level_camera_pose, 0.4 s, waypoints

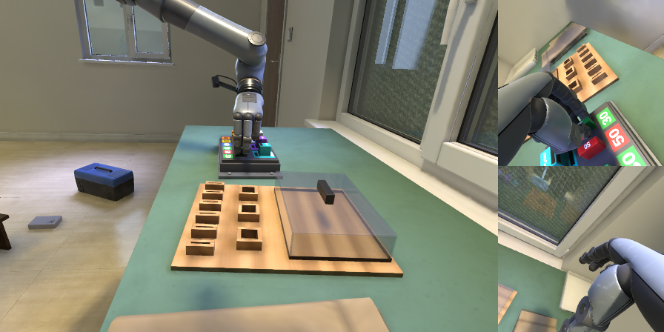R 64 -314 253, 0 100 0, 99 0 -13, 96, tips 17 -13 122, 29 106 124, 6 107 125, -18 107 121. L -9 208 660, -1 99 -12, -6 12 99, 2, tips 16 -39 122, 24 -58 124, 6 -57 124, -14 -43 56. Camera 1054, 2 36 93, 100 -5 0
R516422313500600500599500487096t500500500i500500500m500500500r500500500 L498552415499599488494512599002t500500500i500500500m500500500r500500500

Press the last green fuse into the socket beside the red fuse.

L498552415499599488494512599004t500502500i500499500m500499500
